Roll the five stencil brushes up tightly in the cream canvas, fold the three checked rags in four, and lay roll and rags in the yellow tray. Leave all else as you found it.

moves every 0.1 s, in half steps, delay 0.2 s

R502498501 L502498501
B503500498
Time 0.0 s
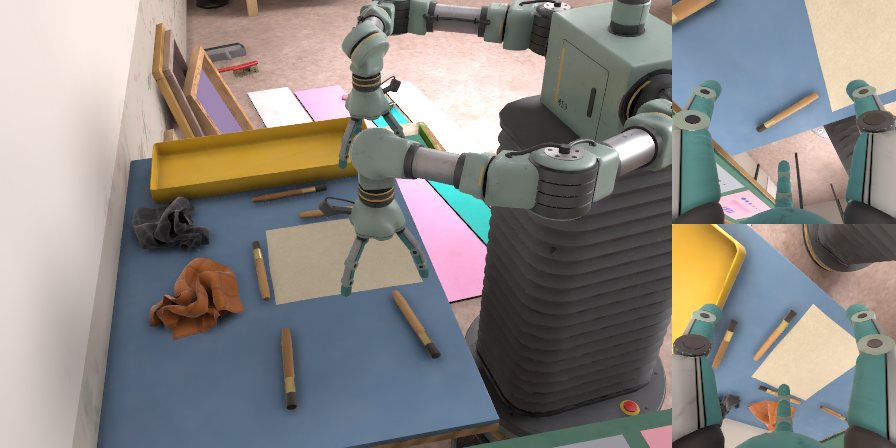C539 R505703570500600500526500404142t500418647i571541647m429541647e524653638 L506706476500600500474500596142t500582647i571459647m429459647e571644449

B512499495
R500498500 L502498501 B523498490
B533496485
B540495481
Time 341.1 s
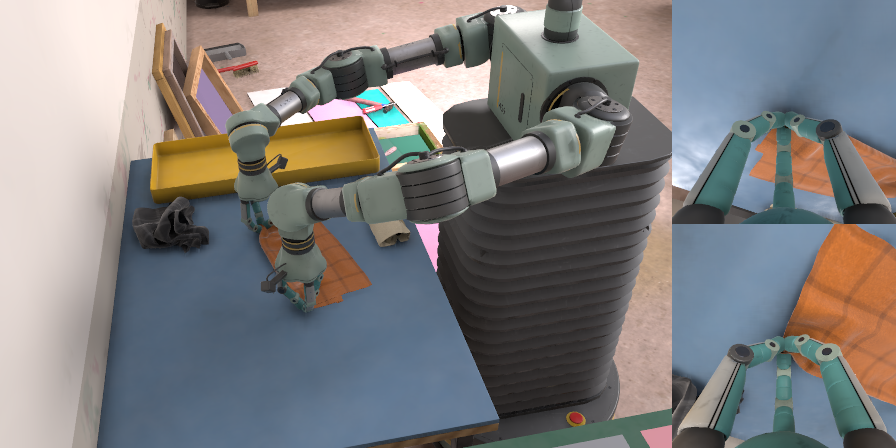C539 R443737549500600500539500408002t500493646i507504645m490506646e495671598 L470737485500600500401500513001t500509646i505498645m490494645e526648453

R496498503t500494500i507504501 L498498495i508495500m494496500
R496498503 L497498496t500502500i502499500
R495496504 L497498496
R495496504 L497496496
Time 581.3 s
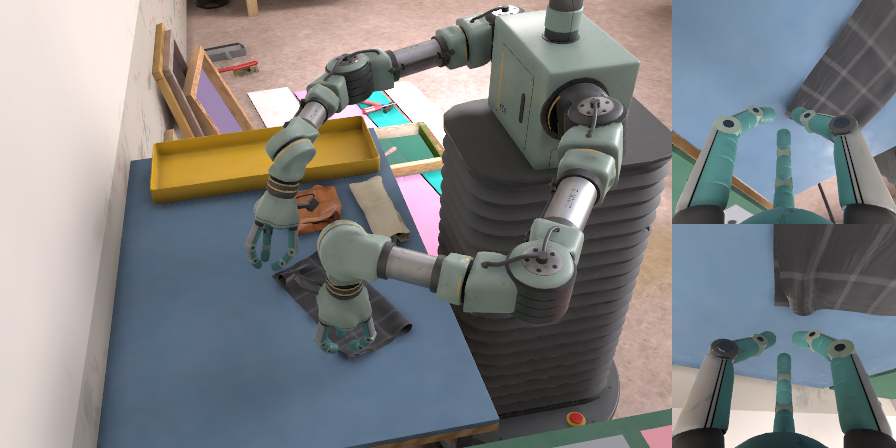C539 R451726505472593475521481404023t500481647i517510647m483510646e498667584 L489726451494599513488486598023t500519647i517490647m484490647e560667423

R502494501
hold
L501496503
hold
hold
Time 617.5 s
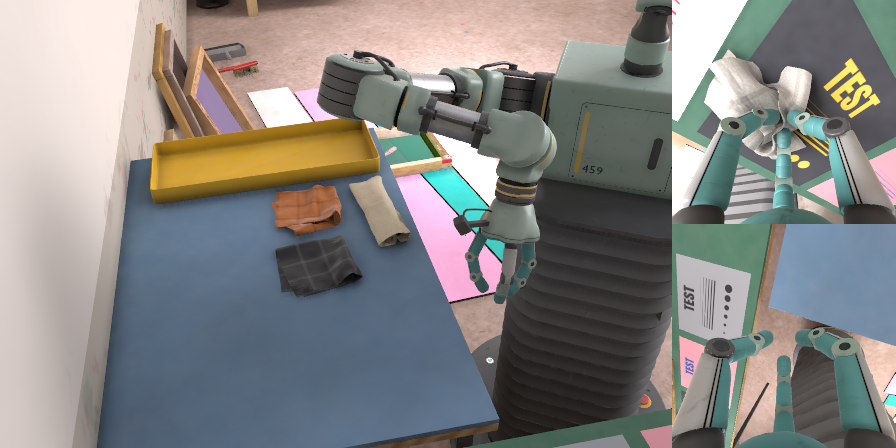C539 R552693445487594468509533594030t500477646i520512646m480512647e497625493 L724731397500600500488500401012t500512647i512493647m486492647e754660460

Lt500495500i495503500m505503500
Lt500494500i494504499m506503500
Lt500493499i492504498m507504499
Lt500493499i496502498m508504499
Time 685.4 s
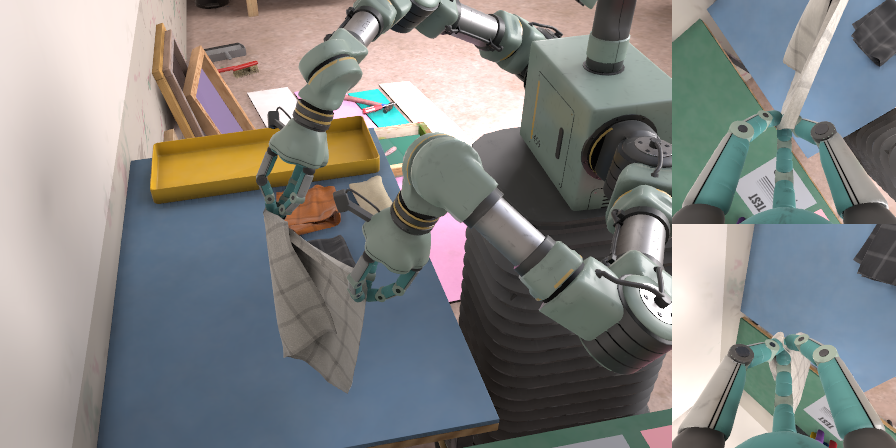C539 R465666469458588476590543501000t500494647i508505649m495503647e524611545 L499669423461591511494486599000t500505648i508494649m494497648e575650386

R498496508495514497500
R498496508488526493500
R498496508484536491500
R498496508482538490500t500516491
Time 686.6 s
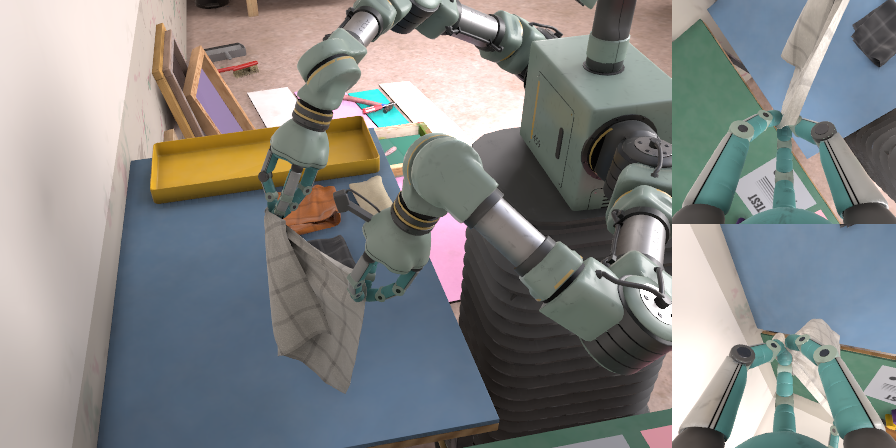C539 R465666469459588477583525450000t500496646i508506649m495504648e524611544 L499669423460591511494485599000t500506648i509494649m494497647e575650386

R496496511482542490500
R494496511482542490500 Lm521511485
R494496511482540492500
R494496511482540492500
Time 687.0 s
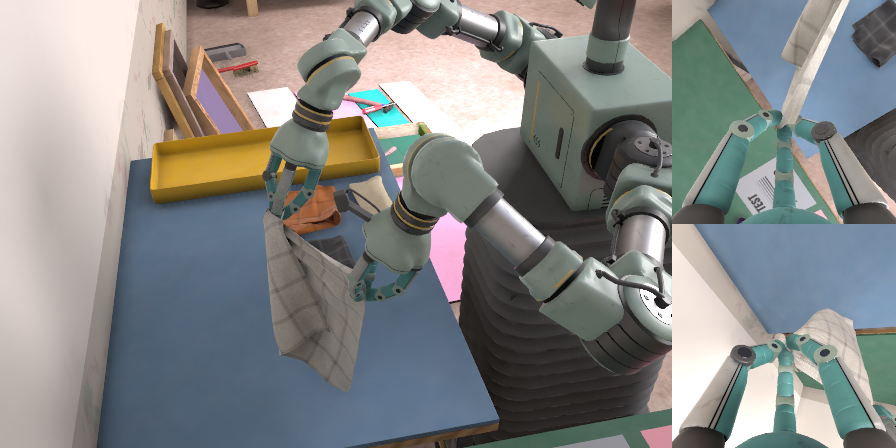C539 R465666468460589477569513429000t500497646i509507649m495506648e525611544 L499669423460591511494485599000t500506648i509495649m494498647e575650386

R496496511482540490500 L506498497
R496496511482542490500
R497496510482542490500
R497496510482542490500
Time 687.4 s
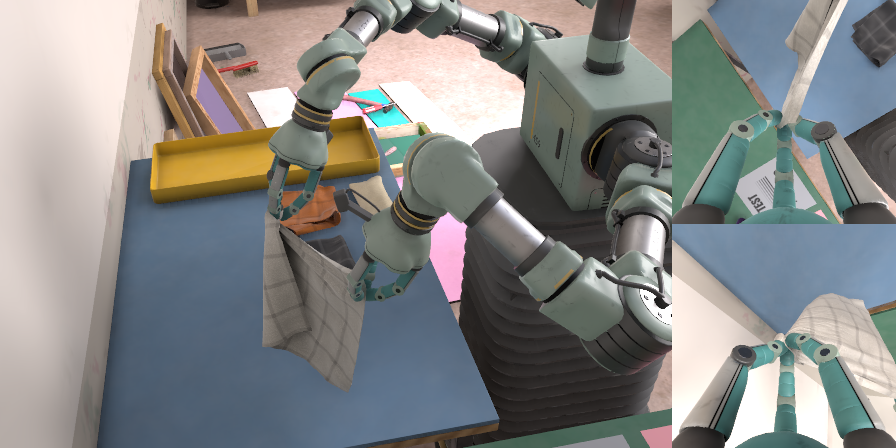C539 R465666469460588476551500414000t500498645i510506650m497507647e525611544 L499669423460591511494485599000t500506648i509495649m494497647e575650386

R497496510482540490500
R496496511482540490500
R496496511482540490500
R499496506482540490500 L506496501
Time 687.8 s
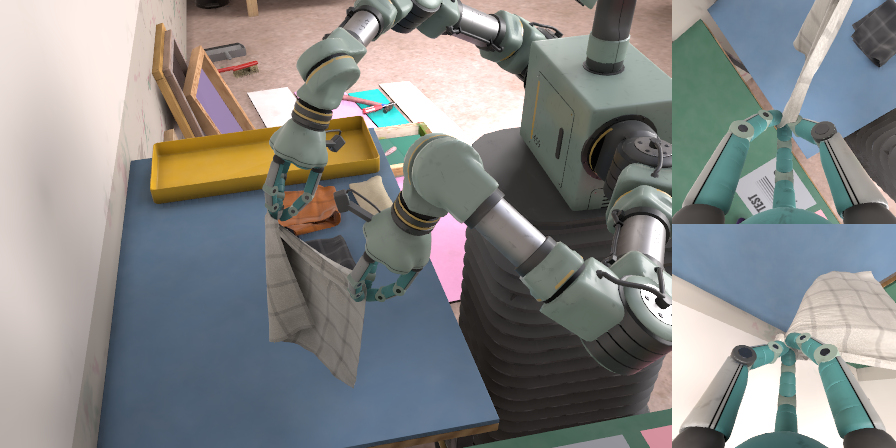C539 R465666469460589477528488405000t500499645i510506650m498508647e525611544 L499669423460591511494485599000t500506648i509495649m494497647e575650386

R499496506484536491500
R499498506486530492500
R502498505489522494500
R503498504493516496500
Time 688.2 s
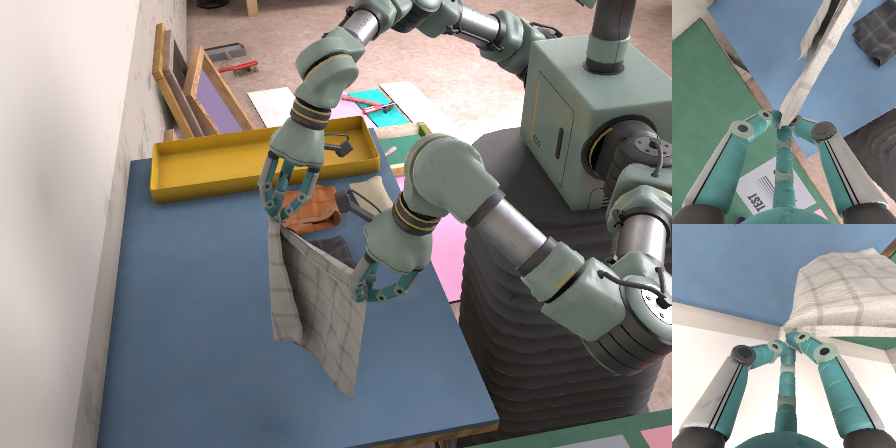C539 R465665469460589477503476403000t500498645i511504650m497508647e525610544 L500669422460591511494485599000t500506648i509494649m494497647e576650385

R503498504496510498500
R504498502498504499500
hold
hold
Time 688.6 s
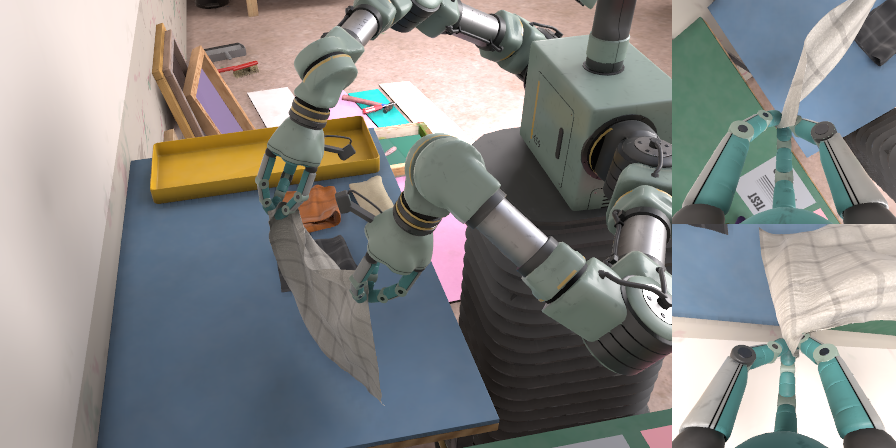C539 R464665470460589477492471404000t500498645i510504650m497508647e525610544 L500669422460591511493486599000t500506648i509494649m494497647e576650385

hold
hold
hold
hold
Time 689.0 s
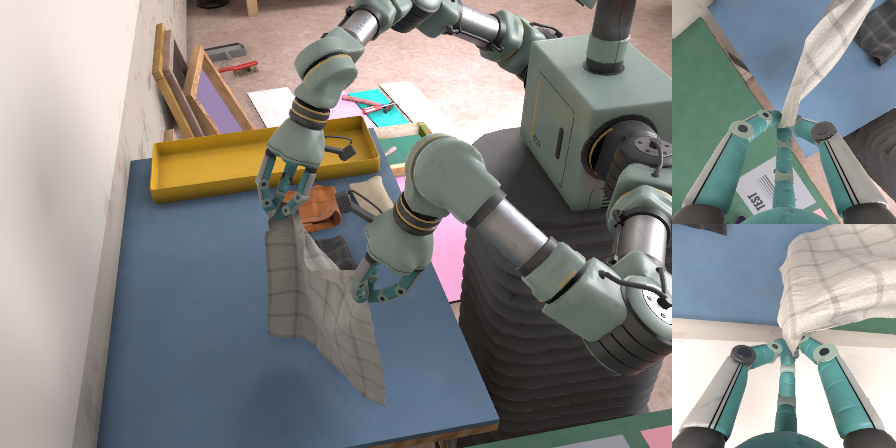C539 R464666469460589477491471405000t500498645i510504650m497508647e525611544 L500669422460591511493486599000t500506648i509494649m494497647e576650385

hold
hold
hold
hold
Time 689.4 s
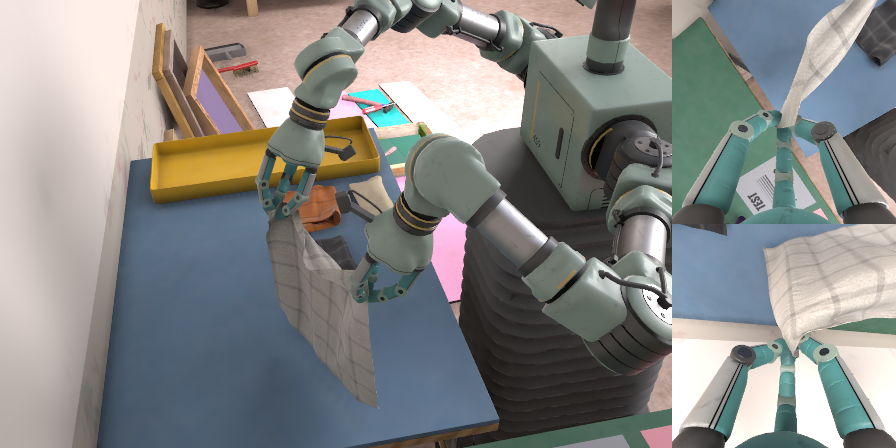C539 R464666469460589477491471405000t500498645i510504650m497508647e525611544 L500669422460591511493486599000t500506648i509494649m494497647e576650385

hold
hold
hold
hold
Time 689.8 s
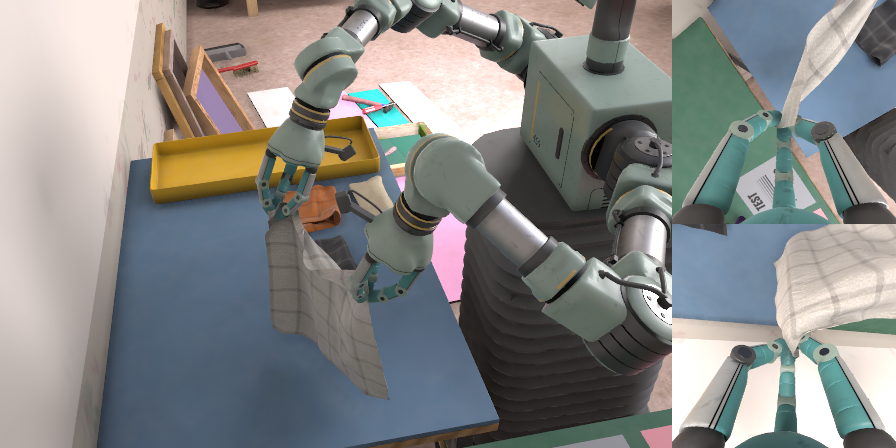C539 R464666469460589477491471405000t500498645i510504650m497508647e525611544 L500669422460591511493486599000t500506648i509494649m494497647e576650385

hold
hold
hold
hold
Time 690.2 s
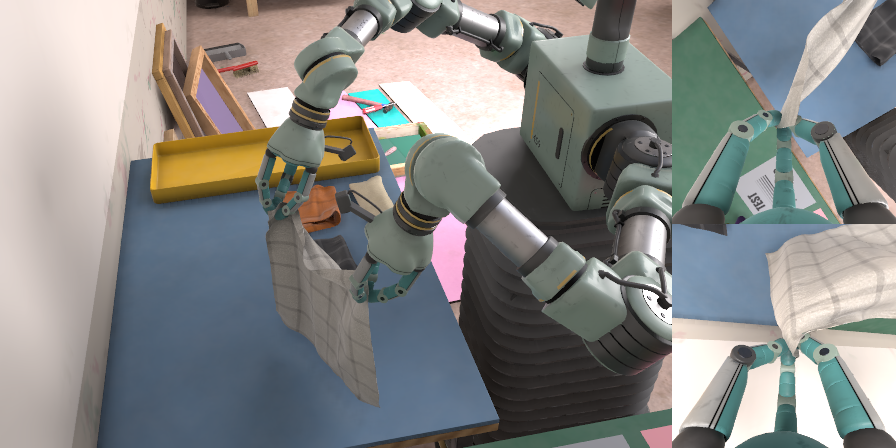C539 R464666469460589477491471405000t500498645i510504650m497508647e525611544 L500669422460591511493486599000t500506648i509494649m494497647e576650385

hold
R503496506
hold
hold
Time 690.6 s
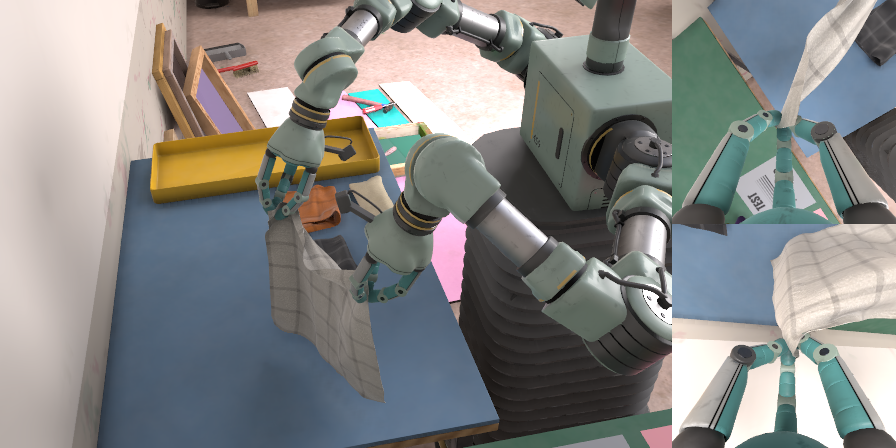C539 R464666469460589477491471405000t500498645i510504650m497508647e525611544 L500669422460591511493486599000t500506648i509494649m494497647e576650385

hold
hold
hold
hold
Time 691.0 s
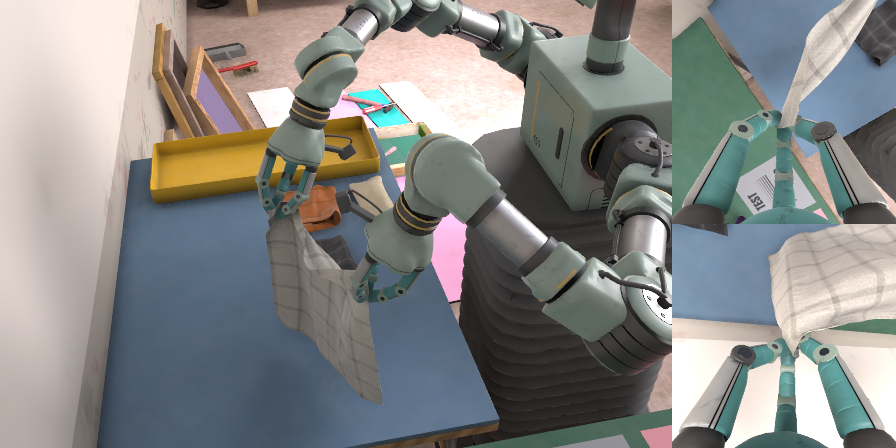C539 R464665470460589477491471405000t500498645i510504650m497508647e525610545 L500669422460591511493486599000t500506648i509494649m494497647e576650385

hold
hold
hold
hold
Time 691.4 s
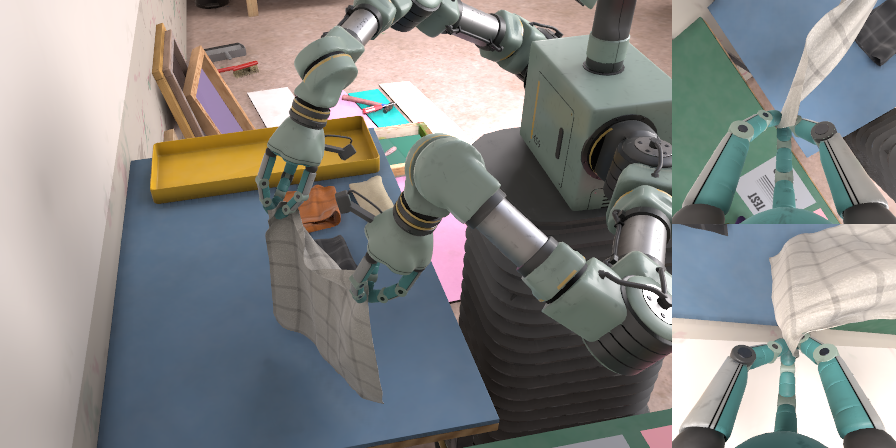C539 R464665470460589477491471405000t500498645i510504650m497508647e525610545 L500669422460591511493486599000t500506648i509494649m494497647e576650385

R505502503 L504500502497504501500
R505506503 L505506503495506502500
R507512504499500502500 L507512504491512504500
R508518507 L508516507488516505500
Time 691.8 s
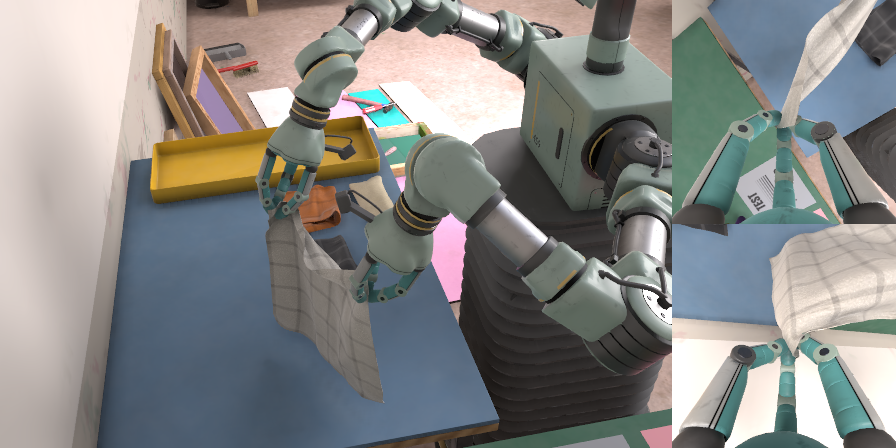C539 R464666470460589477491471405000t500498645i510504650m497508647e525610545 L500669422460591511494486599000t500506648i509494649m494497647e576650385

R511522508 L511518508486520504500
R517526511 L517522511486520504500
R524526518 L524522518489518503500
R532522525499500497500 L530520524495512502500
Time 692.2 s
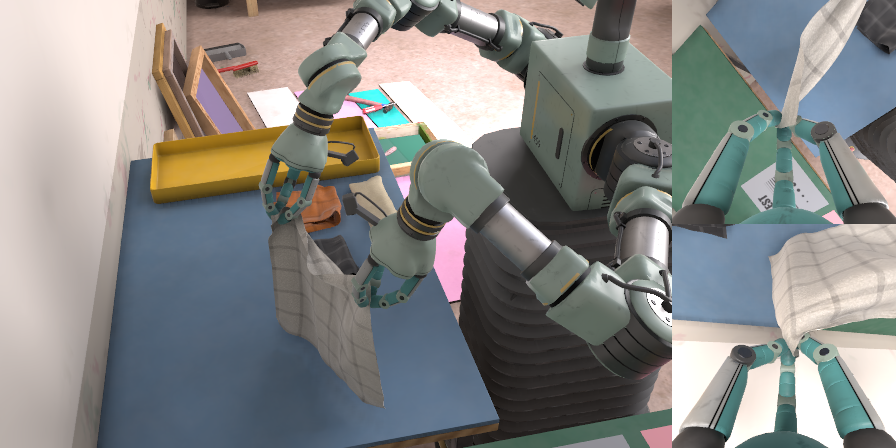C539 R465669470459588477491471405000t500498645i510504650m497508647e524610546 L501672423459591508503492600000t500505648i509494649m494497647e577651385

R536516529500500496500 L536514529498508499500
R538512530500500496500 L538512530502504496500
R540512531501500494500 L540512531503502495500
R540512531501500494500 L540512531503500495500
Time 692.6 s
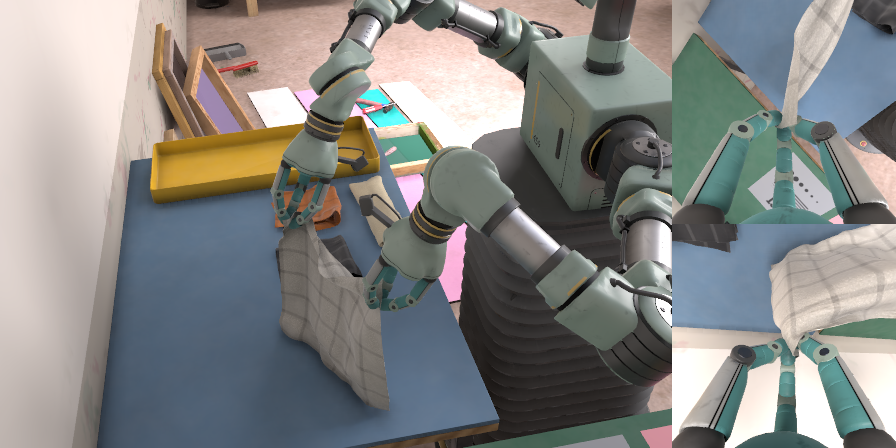C539 R470674473460589476491471405000t500498645i510504650m497508647e524608551 L506676426459591508512497599000t500505648i509494649m494497647e580653383

R540512531501500494500 L538512530503500495500
R537512532501498494500 L538514530503500495500
R537516532501498494500 L536516529503500495500
R535522528501498494500 L535520528504500493500
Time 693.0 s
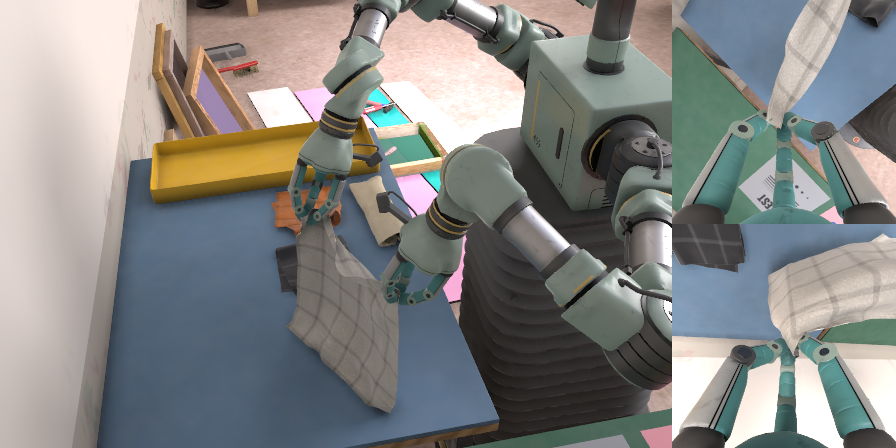C539 R477676478463590477490472405000t500498645i510504650m497507647e524605556 L512679431461592509513495599000t500505648i509494649m494497647e582654383

R533528527501496494500 L531526526504498493500
R529532525501496494500 L529530523504498493500
R528534524501496494500 L527532522504498493500
R529534523501496494500e498502508 L525532521504496493500
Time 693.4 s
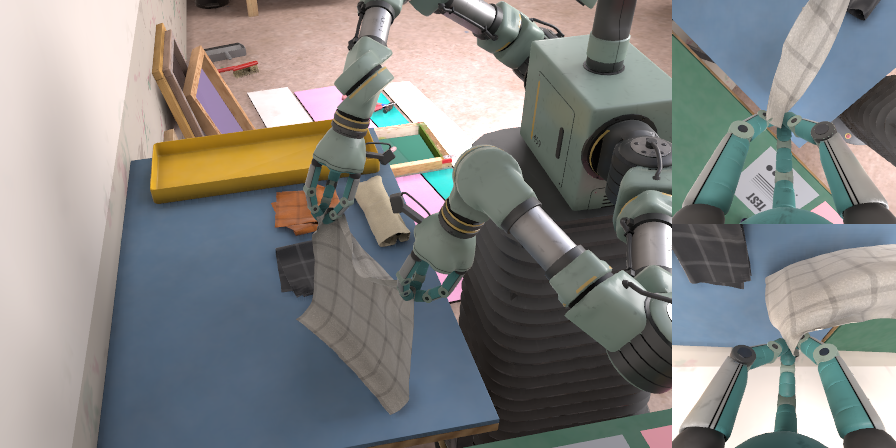C539 R483680483467592477490473404000t500498645i510504650m497507647e524604561 L519683436465593511512493599000t500505648i509494649m494497647e583655382

R529534523501494494500e516482491 L527532522504496493500
R529532523502494496500e528470479 L527534522504496493500
R529532523502494496500e530470475 L527534522504498493500
R529532523500496496500e523478479 L527534522504498493500
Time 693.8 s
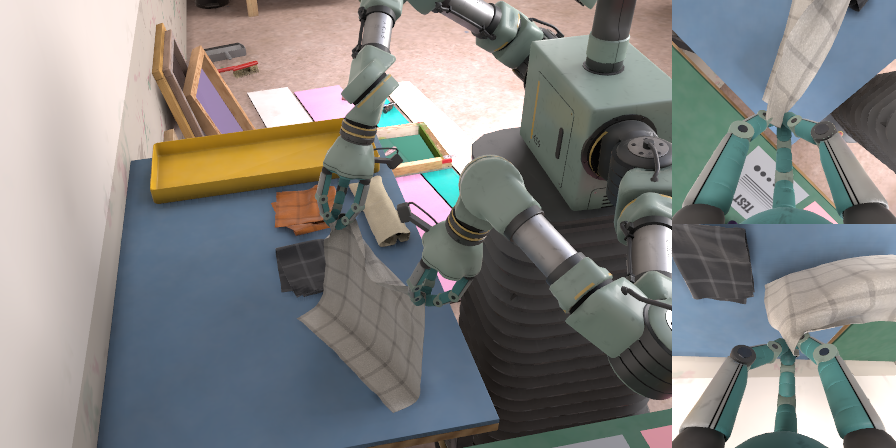C539 R488687487471593477492474404000t500498645i510504650m497507647e524604563 L523690439469594513509490599000t500505648i509494649m494497647e584658382

R526534523501496494500e518484480 L527534522504496493500
R526534523501496494500e515490481 L524532522504496493500
R526534523500494496500e512494482 L524532522502496492500
R529534523500494496500e509496484 L527532522502496492500
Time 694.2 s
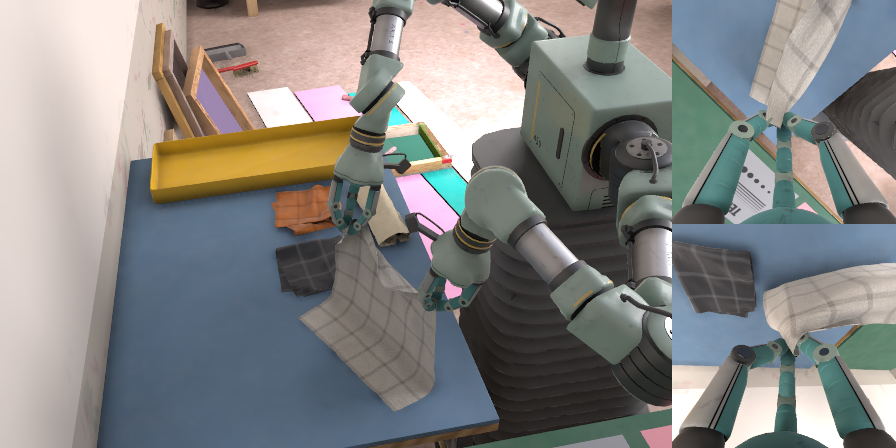C539 R493693491474594477495474403000t500498645i510504650m497507647e529598559 L528696443473595514507487599000t500505648i509494649m494497647e585660382

R529534523500494496500e506498485 L527532522504496493500
R529534523502496496500e503500481 L525532521504496493500
R528534524502496496500e502504483 L525534521504498493500
R527534522500496496500e502506483 L525534521502498492500
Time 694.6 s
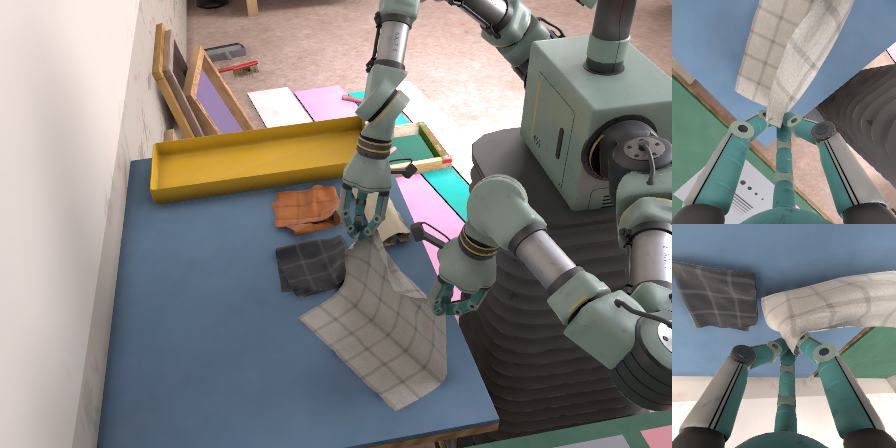C539 R497700494478595476497475403000t500498645i510504650m497507647e532596556 L532703446477596516504485599000t500505648i509494649m494497647e585663382

R525532521500496496500e499508486 L523530520504498493500
R520526518500496496500e498508487 L520524518503496495500
R517518514 L516516513502498496500
R514514512501496498500 L513512509500498496500
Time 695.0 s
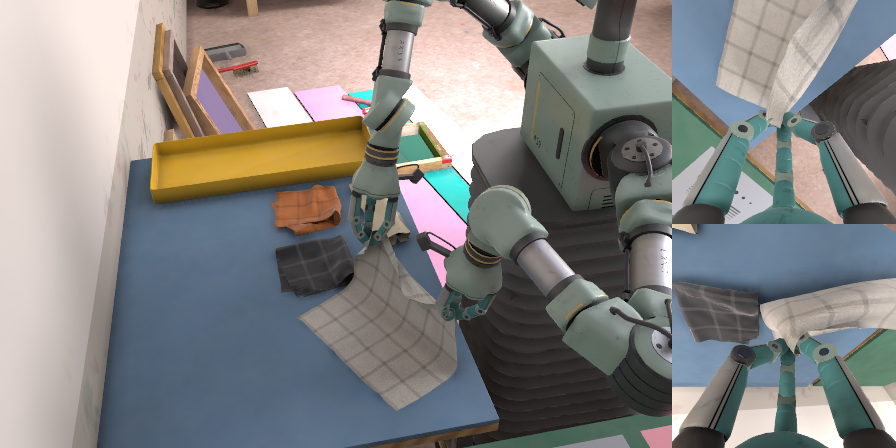C539 R501706497481595476499476403000t500498645i510504650m497507647e533596553 L536708449480597517502483599000t500505648i509494649m494497647e585666382

L508506507
hold
hold
hold
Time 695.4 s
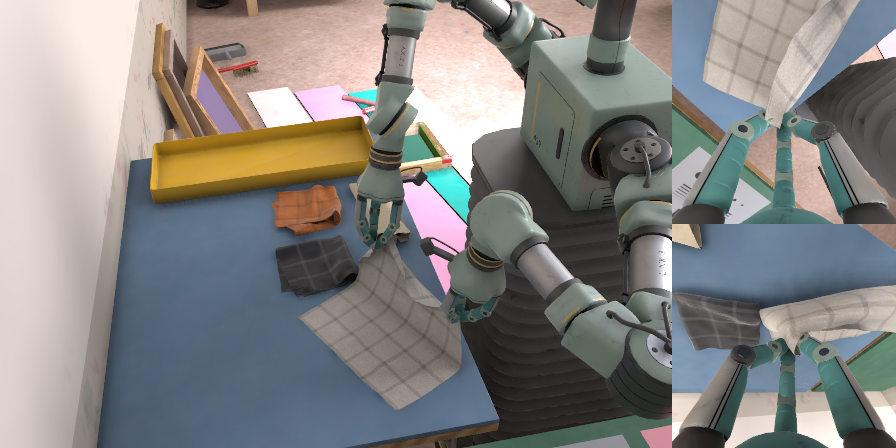C539 R504710499483596476501476403000t500498645i510504650m497507647e533596551 L539712451483597518499482598000t500505648i508494649m494497647e585667382

hold
R497498496 L496496498
R489498492500498500500 L492498493499498497500
R479500484 L483498489497496496500
R473500478500496500500 L476500485497496494500
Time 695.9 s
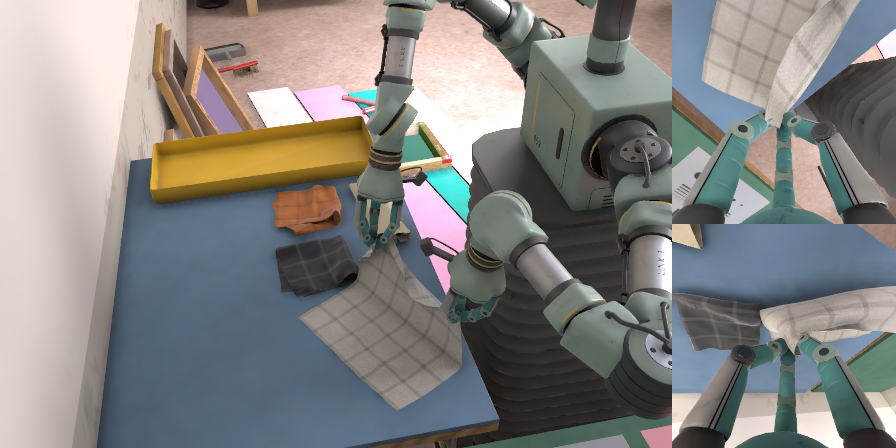C539 R504710500483596476501476403000t500498645i510504650m497507647e533597551 L539712451483597518499482598000t500505648i508494649m494497647e585667382

R466504475501496498500 L472502480497494494500
R463506473500496496500 L470506476498496492500
R462510470500498496500 L468508475498496492500
R461512472500498496500 L467510477496496491500
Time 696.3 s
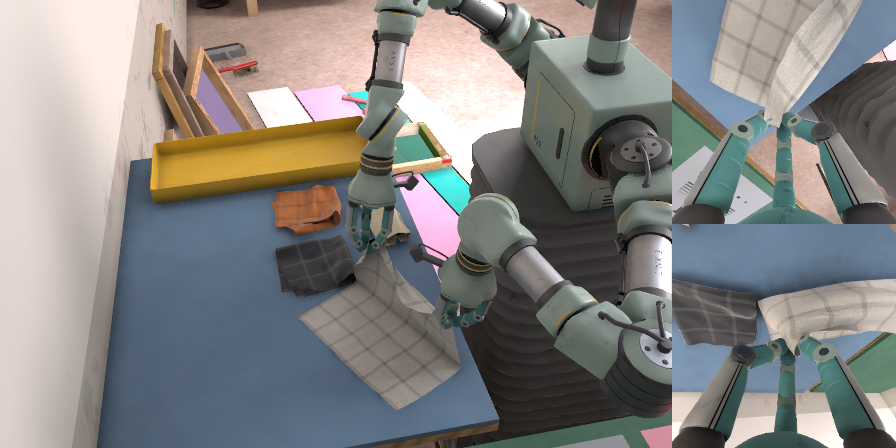C539 R499710496484596477503477403000t500498645i510504650m497507647e529601552 L535713448486598516496483599000t500505648i508494649m494497647e583667383

R462516470501500494500 L467514477496496491500
R461518472501500494500 L469516478498496492500
R464522471501500494500 L469520478498496492500
R466526475503498495500 L470524479498496492500
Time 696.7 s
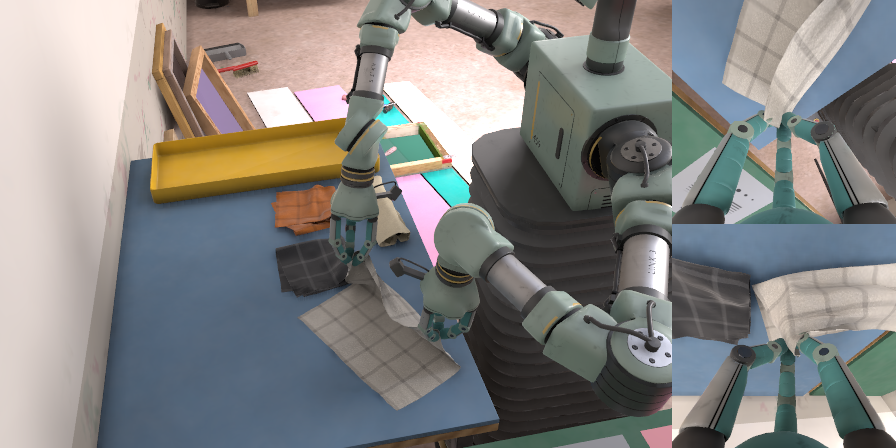C539 R492713490488597477503477403000t500498645i510504650m497507647e522610553 L529715443492599514493485599000t500505648i508494649m494497647e580668384

R471530475504498493500e470572484 L472528480498498492500
R471534477504500493500e470578484 L474530481497498494500
R471536477504500493500e472584485 L474532481497498494500
R471536477505500496500e477586476 L474532481498498492500
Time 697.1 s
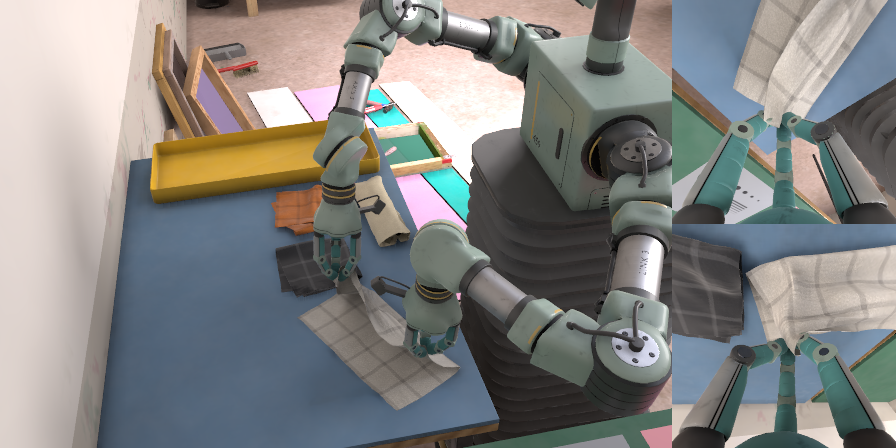C539 R485718485492597479503479402000t500498645i510504650m498507647e517620550 L523720439497599513490487599000t500505648i508494649m494497647e577669385

R471536477506500494500e483588473 L475532484499498490500
R474538481507500492500e489590466 L476532485499498490500
R477534483505500491500e495584468 L478530486500498491500
R484530487504498493500e498576470 L483526489501500494500
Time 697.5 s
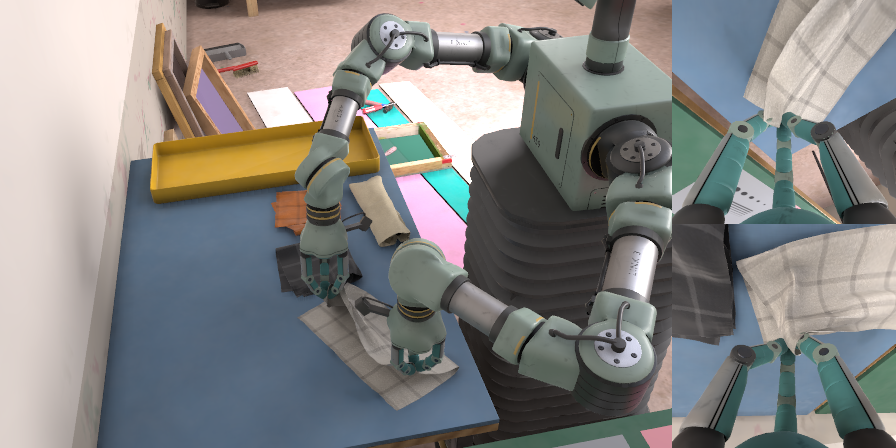C539 R480725480496598482502482402000t500497645i510504650m498507647e513634546 L518726435502599512488489599000t500505648i508494649m494497647e573671387

R487522491503500495500e502564471 L489518492501500494500
R491516495e502550476 L491512495
R496508498503500499500
hold
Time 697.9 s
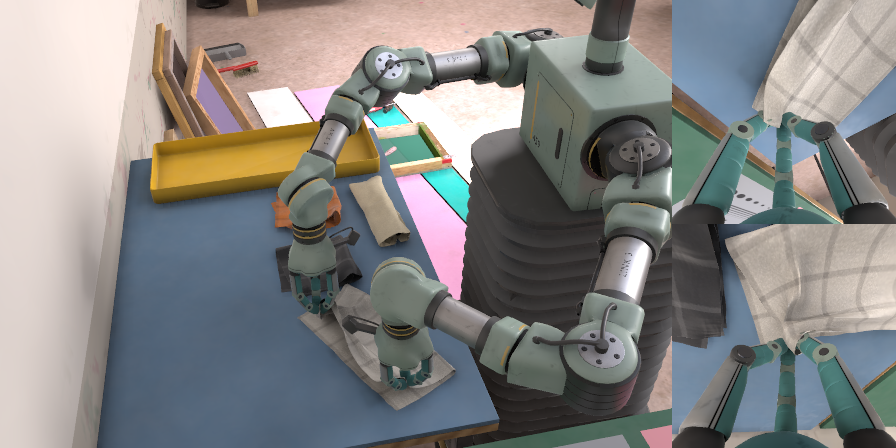C539 R476730478501599485502485401000t500497645i510503650m498507647e512647542 L515731433507599512487489599000t500505648i508494649m494497648e571673389

L502498501
hold
hold
hold
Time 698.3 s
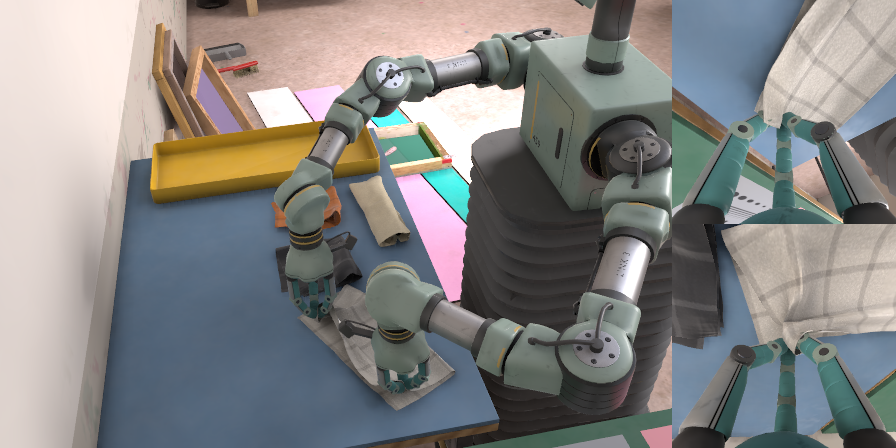C539 R475732477502599486502486401000t500497645i510503650m498507647e513650540 L514732432508599512487489599000t500505648i508494649m494497648e570673389

R504504505 L504504502499500497500
R503512506 L505510503500500496500
R504518509e496528503 L505516503499502493500
R502516508e496530503 L505514503499502493500
R503510506e496528503 L503510504
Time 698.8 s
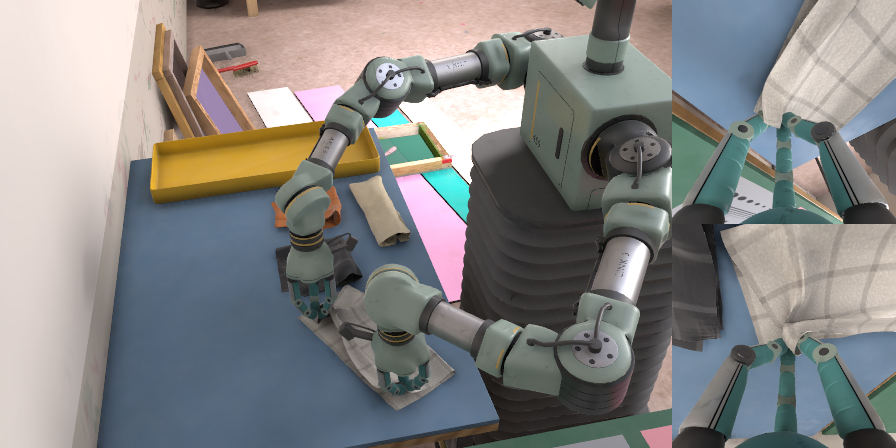C539 R475734477502599486502486401000t500497645i510503650m498507647e513651540 L514734432510599512487489599000t500505648i508494649m494497648e569674389

Re500516500
hold
hold
hold
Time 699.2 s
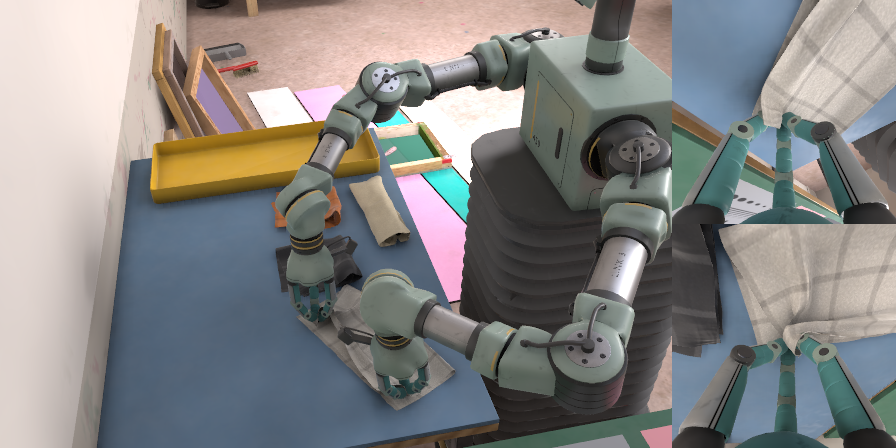C539 R475736478502599486502486401000t500497645i510503650m498507647e512654542 L514736433512598512487490599000t500505648i508494649m494497648e568674390

R504496502m519485485 L504496502t500481489m520512485
Rt500506495i481491487m512489490 L502494501t500489492i483511487m514508489
R503494504t500493500i495499494m498497497 Lt500503497i497503494m500500496
R503494504t500485501i505506497m488503499 L501494503t500513499i507498497m491495499
R503494504t500484502i506507497m486504500 L503494504t500514500i508496499m489493501
R504494502t500488501i507507499m485504501 L503494504i509496501m490493502
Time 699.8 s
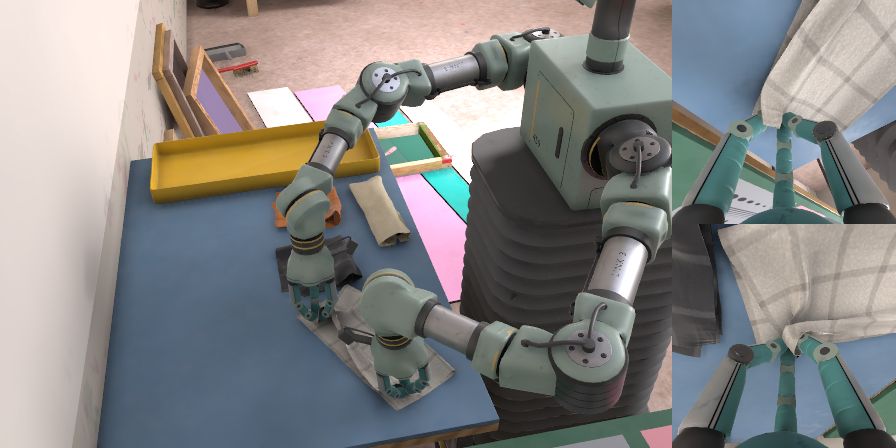C539 R475736478502599486502486401000t500496644i511503649m497506646e512654542 L514736432512599512487490599000t500506647i509494648m494497646e568674390

Rt500496500i504503500m493502501 Lt500504500i504498501m495497501
Ri501501501m498500501 L502496501m499499500
Rt500501501m501500501
hold
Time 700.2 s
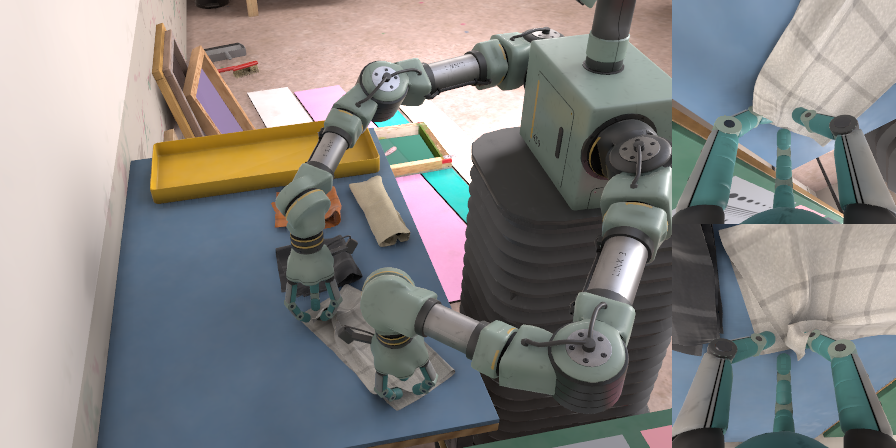C539 R475735478502599486502486401024t500480646i517510646m482510646e512653542 L515735433512599512487490599023t500520647i517491647m483490647e568674390

Rt500501500m501500500
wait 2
R500496504499498502500 L498496499
R497496505497498505500 L496496495
R491496504495496509500 L491496491501498503500
R488496505495496513500 L489496487
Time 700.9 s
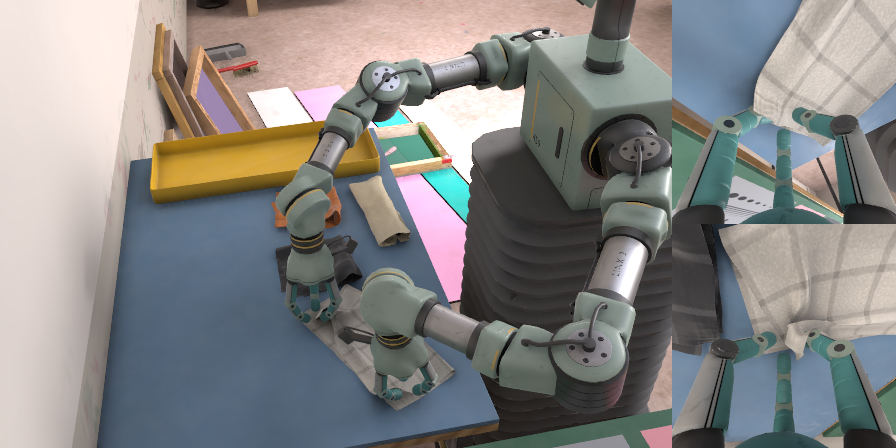C539 R475735478502599486502486401022t500481646i516510647m483510647e512653542 L514735432512599512487490599023t500520646i517491647m483490647e568674390

R484496505496496516500 L485496482500498504500
R482496504495496518500 L483494481500500504500
R480494503494494519500 L481492480500500504500
R482490504494494519500 L483490481499500506500
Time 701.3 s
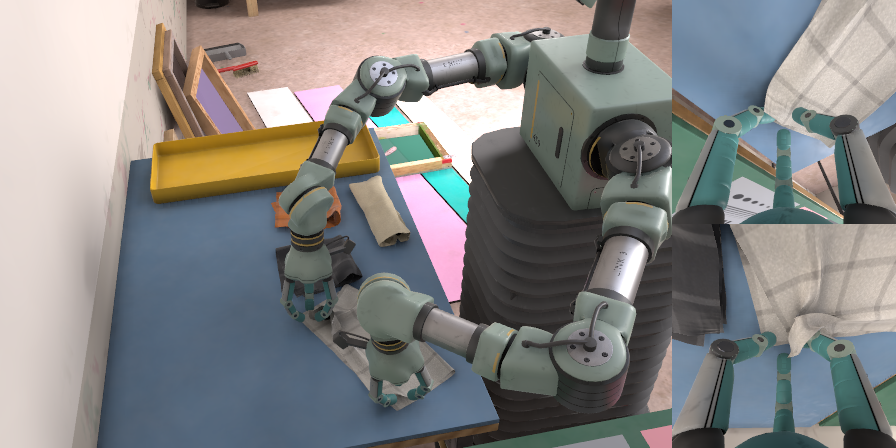C539 R472735478494598483506484401022t500481646i516510647m483510647e511652544 L512735429511599512486489598023t500520646i517491647m483490647e568674390

R484484505494492519500 L485484485500500509500
R488478505493492517500 L489478487500500512500
R491472504494492515500 L492472489499498513500
R493468505497494514500 L496470491499498513500
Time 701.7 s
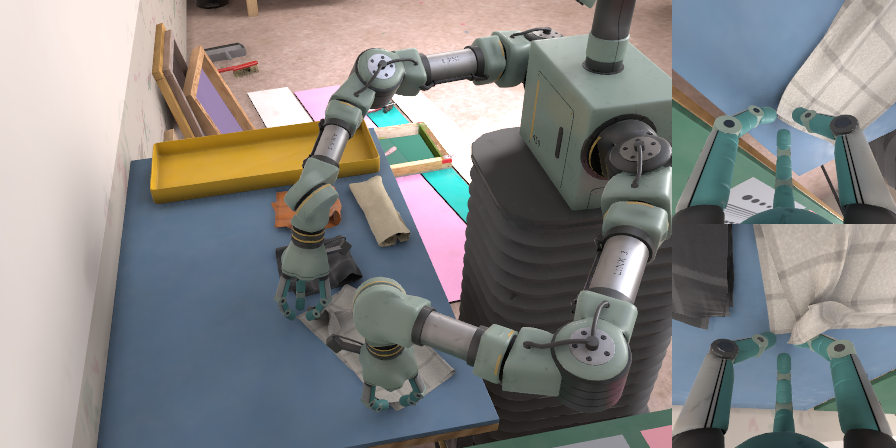C539 R468734478483596480512481402022t500481646i516510647m483510647e510649547 L508734426506599512487488598023t500520646i517491647m483490647e569673390

R493468505497494514500 L498468492499498513500
R493468505497494514500 L497470494501500514500
R495472504498494512500 L497472494500500512500
R496476503499494511500 L497478496500500512500
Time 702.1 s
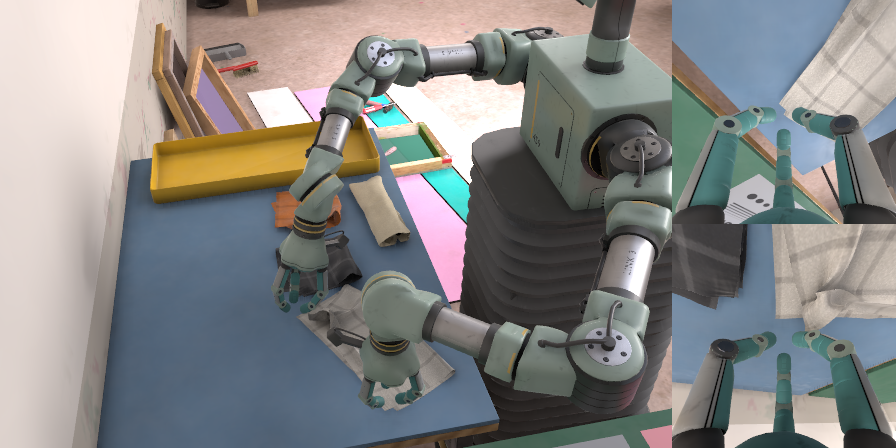C539 R466729478477594477517480403022t500481646i516510647m483510647e509644550 L507729424499599513487487598023t500520646i517491647m483490647e572671388

R498482504499496506500 L497480496
R498486504499498506500 L499486497499500506500
hold
hold
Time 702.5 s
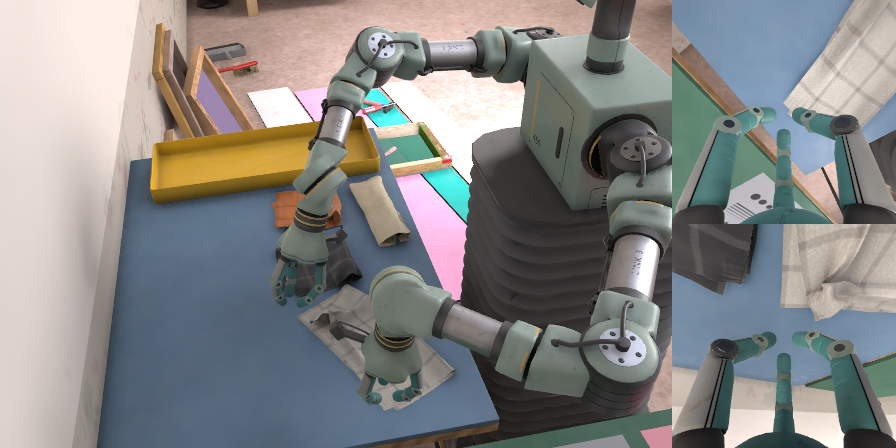C539 R465725478471592475522481404022t500481646i516510647m483510647e510641551 L506725423492599513488486598023t500520646i517491647m483490647e575670386

hold
hold
R504496502502494501500t500496500i503501500m497502500
R504498500504488502500t500488500i510506500m490506500
R506498501504480505500t500484500i514508500m486508500
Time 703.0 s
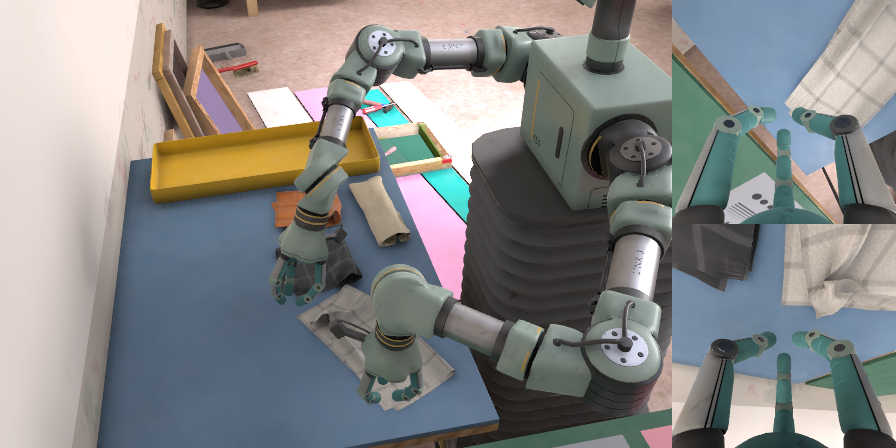C539 R464724478470592474522481404022t500481646i516510647m483510647e510640552 L505725422491599513488486598023t500520646i517491647m483490647e575670386

R509500500506476506500
R510498503507470508500
R509498500509466509500
R509500500510464510500
